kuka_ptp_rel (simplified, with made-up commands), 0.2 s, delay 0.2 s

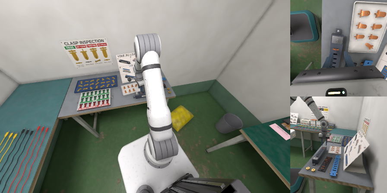R joints 13 40 102 -3 38 79, 593 -125 100, 0 -3 -100, 100 1 0, 35. Torso joints 540. Camera -8 117 766, 57 -28 -77, -44 -90 0

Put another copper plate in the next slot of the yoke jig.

PTP_REL {A1 -1.42, A2 0.75, A3 -1.41, A4 -1.82, A5 -1.43, A6 -13.54}
